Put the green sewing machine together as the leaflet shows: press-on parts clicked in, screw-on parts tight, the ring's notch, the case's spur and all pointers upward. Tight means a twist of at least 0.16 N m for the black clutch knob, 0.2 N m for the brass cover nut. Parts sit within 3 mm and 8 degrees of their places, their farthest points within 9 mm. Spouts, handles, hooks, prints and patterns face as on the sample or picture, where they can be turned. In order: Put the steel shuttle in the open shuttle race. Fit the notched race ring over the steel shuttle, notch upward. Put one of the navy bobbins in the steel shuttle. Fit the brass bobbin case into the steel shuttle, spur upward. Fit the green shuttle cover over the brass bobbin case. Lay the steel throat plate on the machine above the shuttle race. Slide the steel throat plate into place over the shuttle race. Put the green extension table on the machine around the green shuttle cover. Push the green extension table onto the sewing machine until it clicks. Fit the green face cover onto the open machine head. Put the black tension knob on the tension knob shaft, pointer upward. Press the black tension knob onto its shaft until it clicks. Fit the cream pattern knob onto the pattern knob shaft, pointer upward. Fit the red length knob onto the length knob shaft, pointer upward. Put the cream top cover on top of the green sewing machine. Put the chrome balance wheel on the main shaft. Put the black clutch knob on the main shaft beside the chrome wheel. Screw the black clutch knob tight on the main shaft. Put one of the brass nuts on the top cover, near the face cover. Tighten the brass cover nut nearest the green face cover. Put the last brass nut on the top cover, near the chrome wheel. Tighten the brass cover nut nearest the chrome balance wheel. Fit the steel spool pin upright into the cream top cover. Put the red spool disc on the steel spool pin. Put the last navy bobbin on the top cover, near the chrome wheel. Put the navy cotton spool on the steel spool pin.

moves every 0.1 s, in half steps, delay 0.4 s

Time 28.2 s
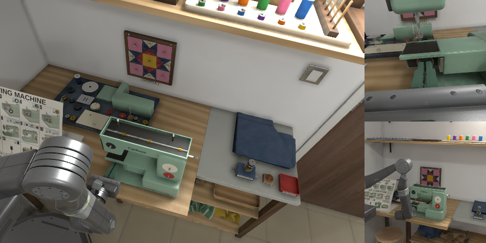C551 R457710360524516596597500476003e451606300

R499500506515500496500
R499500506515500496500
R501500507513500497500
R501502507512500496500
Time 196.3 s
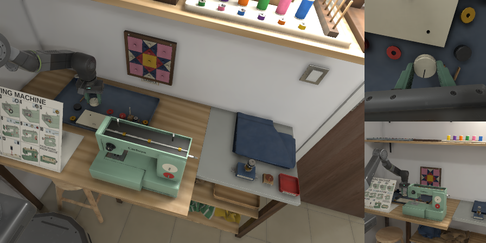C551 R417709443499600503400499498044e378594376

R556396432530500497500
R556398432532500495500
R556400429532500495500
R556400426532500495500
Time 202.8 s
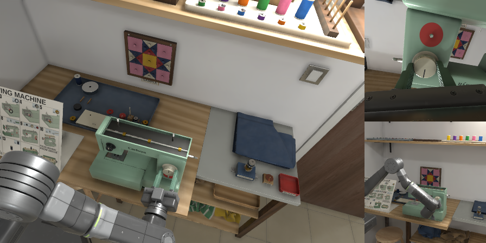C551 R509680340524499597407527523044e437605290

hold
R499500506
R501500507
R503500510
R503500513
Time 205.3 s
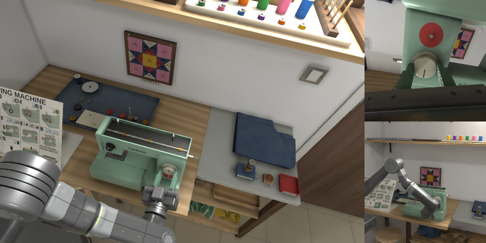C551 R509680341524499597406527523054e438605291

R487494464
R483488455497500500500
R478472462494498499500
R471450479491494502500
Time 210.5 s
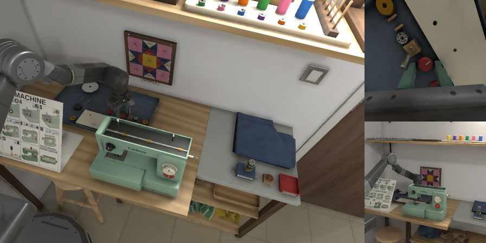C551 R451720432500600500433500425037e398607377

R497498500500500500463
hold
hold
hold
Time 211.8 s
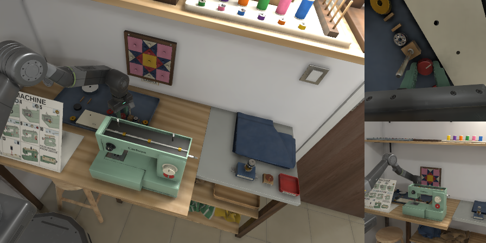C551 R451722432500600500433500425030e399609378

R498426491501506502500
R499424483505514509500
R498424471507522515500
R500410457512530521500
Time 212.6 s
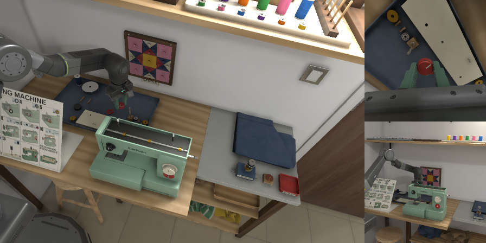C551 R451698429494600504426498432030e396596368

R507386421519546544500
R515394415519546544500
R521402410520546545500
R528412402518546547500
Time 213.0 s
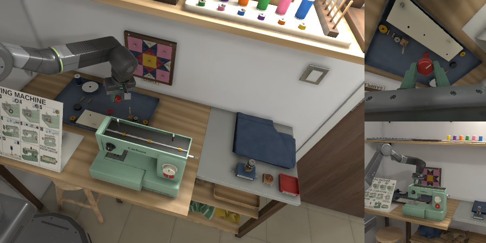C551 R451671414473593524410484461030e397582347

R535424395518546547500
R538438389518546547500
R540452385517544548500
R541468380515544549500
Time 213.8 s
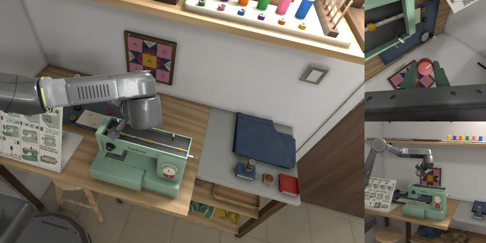C551 R464637371455552572431428509030e403575314

R552570407514546557500
R558588427513544556500
R562600447513542553500
R566610464514540550500
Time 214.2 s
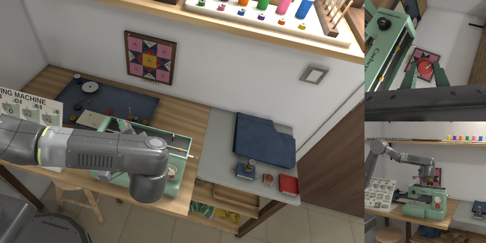C551 R475639346467528590469406518030e412580299

R566614474512538549500
R563616484511536544500
R558614490511534540500
R547600499509528534500
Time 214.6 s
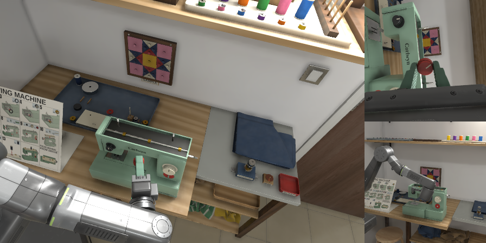C551 R488659331490508599515402510030e427593287

R538578506505522526500
R528550519503514518500
R516528528502508509500
R507512525
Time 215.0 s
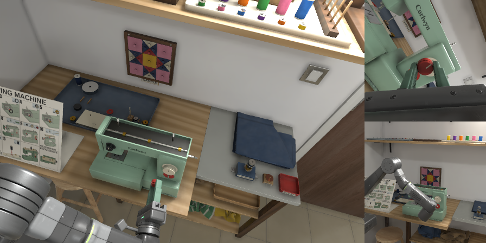C551 R500681327512500599544410495030e437606283

R502502516
R501498507498500501500
hold
hold
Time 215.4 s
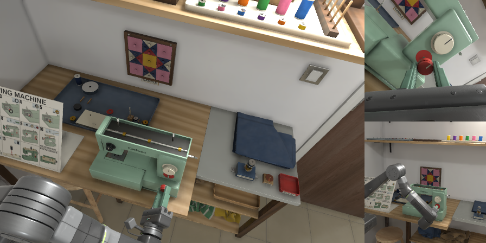C551 R507694330524499597555418486030e443614283

hold
hold
hold
R500500503
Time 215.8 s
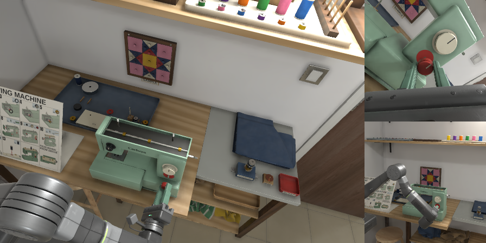C551 R507694332524500597556418486030e443614285

R498500504
hold
R498498501
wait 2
R499498506
R500498510501500502500
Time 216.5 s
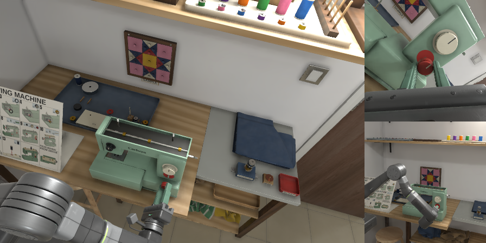C551 R507695333524500597556418486030e443614285

R500498513
R500498513500502503500
R500498513
R500498513501500502500
R501500512
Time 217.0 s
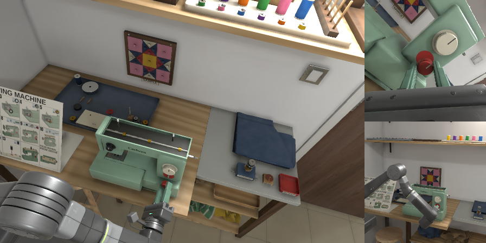C551 R508694334524500597556419486030e443615286

R501500512
R500498510
R499498506
R501498504
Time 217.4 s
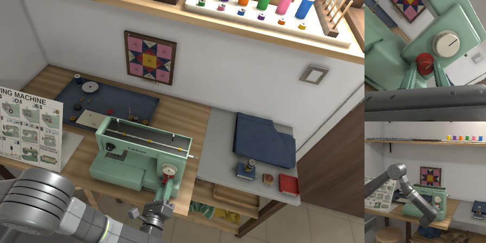C551 R508694337525500597557420485030e443614287

R499498506
R499498506
R498498504
R498500504
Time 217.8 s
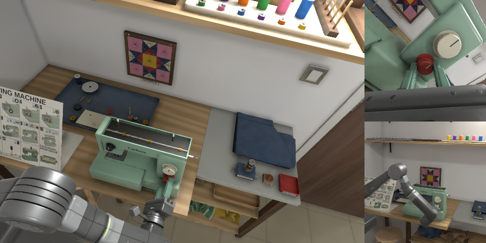C551 R509694338525500597557420485030e444615288

R499500506
R501498507
R501498507
R499498506
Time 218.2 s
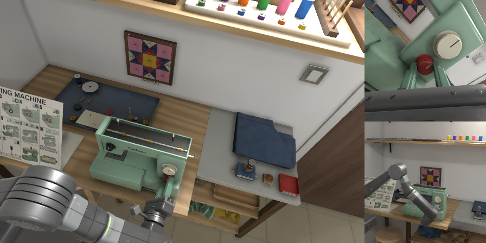C551 R509694339525500597557419485030e444615289

R499498506
R499498506
hold
R499498506
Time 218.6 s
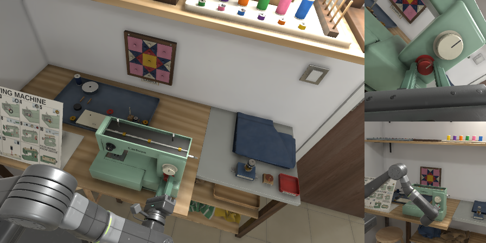C551 R509694340524500597558420485030e444615289

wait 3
R501500507
R502500509
R503500513
R502502516
R503502518
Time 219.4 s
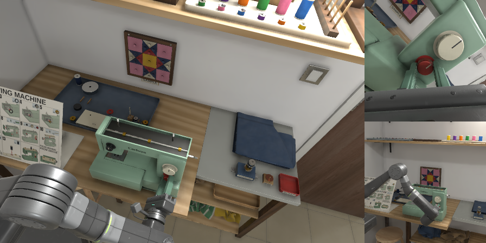C551 R509694341525500597557420485030e444615290

R503502518
hold
hold
R503502520
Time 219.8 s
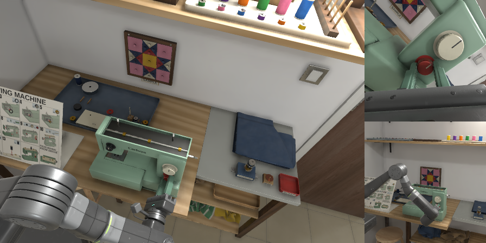C551 R509694341525499597557419485030e444615290

R504504522
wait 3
R504504525
R505506526
hold
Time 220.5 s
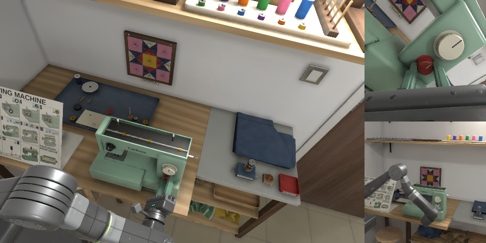C551 R509695341525499597557419485030e444615290

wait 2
R505504519
R503502513
R501500507
R500500503497500500510
R500500503500500500509
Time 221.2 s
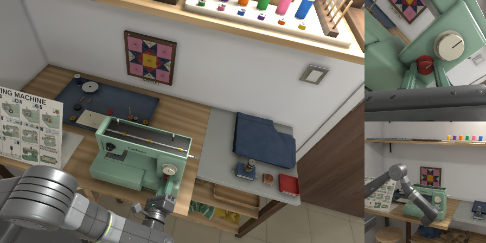C551 R509695341524499597557419485030e444616290

R498500504
hold
R498498501
R495498491
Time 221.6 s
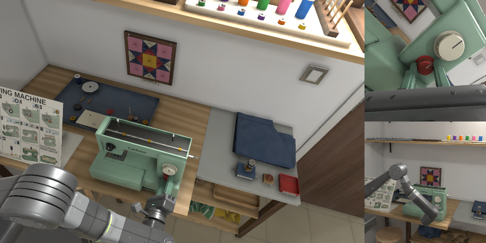C551 R509694341524500597557419486030e444615290

R493498481
R486498465499502498500
R477496454
R461492462495506496500
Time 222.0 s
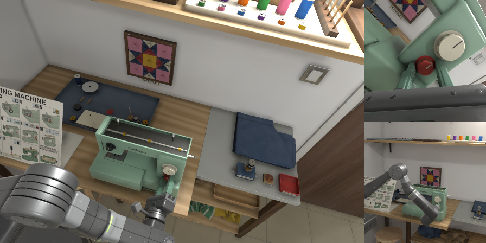C551 R509694340524500597557420485039e444615289

R441490483491512495500
R413484499485516491500
R393482509480518490500
R377482517477516490500
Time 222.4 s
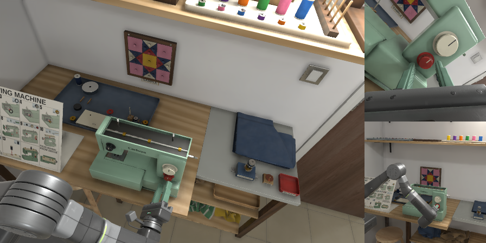C551 R506694333526500597557419485039e442613285

R369484523474512492500
R368486532474504495500
R368486539473498498461
R367490547473494501500
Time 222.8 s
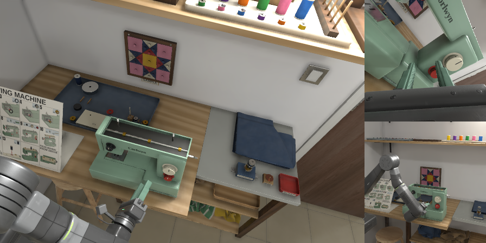C551 R486691333538510592549414489039e432599285

R368490554471488502500
R371490562471478502500
R377488573471468502500
R395482589468454502500
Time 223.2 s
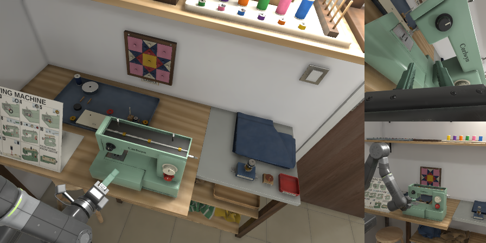C551 R454688341541528587547412507039e409579292

R415474606466442499500
R446466620465434494500
R472462623466430489500
R489466617464430483500
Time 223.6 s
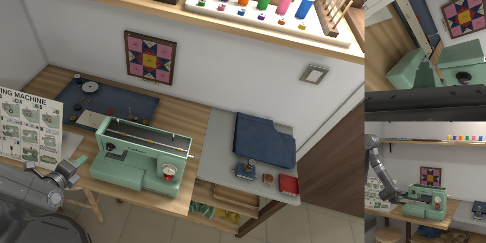C551 R431686354525545585544416531000e393569302

R498478608462430477500
R505494595460432471500
R513508579460436468500
R521522562460436465500
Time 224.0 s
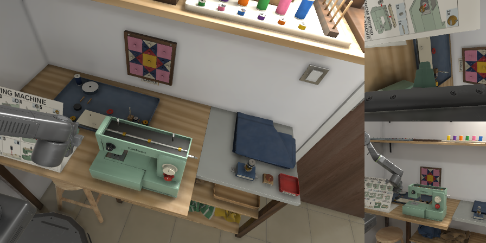C551 R421679379489567574514427567000e374564314

R528534552463434463500
R529544544469432463500
R529554538473430468500
R525562536478426472500
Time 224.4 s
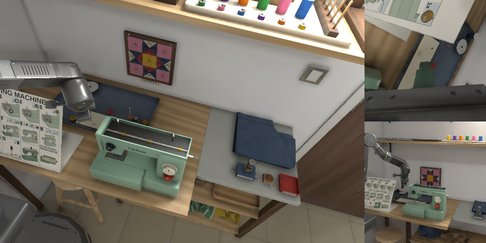C551 R423679400477591535455458579000e378569333

R518570537484422477500
R509572534494422482500
R503570533499426488500
R498558527501440492500
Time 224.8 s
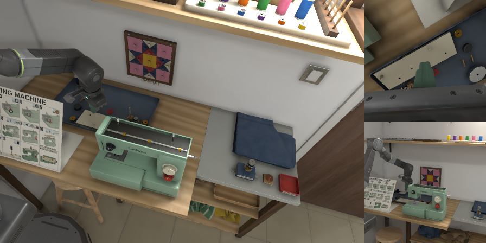C551 R429689408488599508417486554000e381576347

R496546521501454494500
R494526512502472496500
R496512505502486499500
R497502500
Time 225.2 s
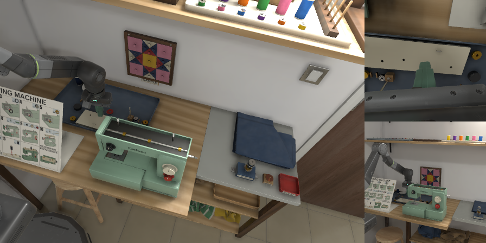C551 R431706417499600499400499497000e385587364

hold
hold
hold
hold
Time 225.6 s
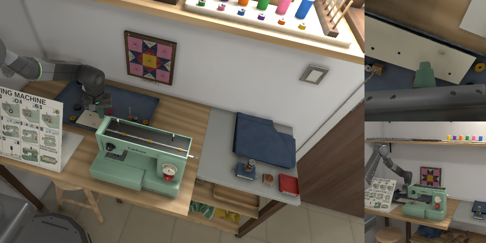C551 R430710419500600500402500483000e385589367

hold
R500498497
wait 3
R498504497
R498512497
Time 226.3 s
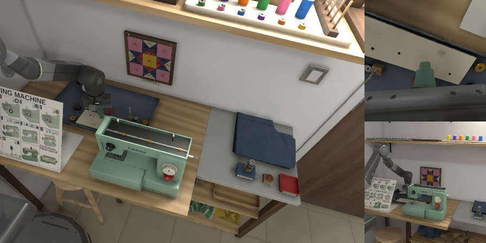C551 R431710419500600500401500483000e385589367

R499524498
R497534500
R497536500
R499528498
R499520498
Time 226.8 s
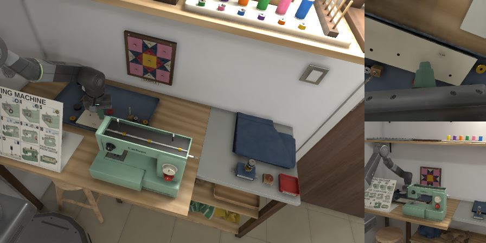C551 R430712418500600500401500483000e385590367

R499514498
R500508500
R500506503
R502506509
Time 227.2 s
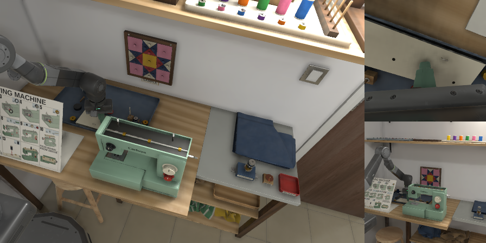C551 R430719418500600500401500483000e387593370

R504506515
R503506513
R501506512
R501504507
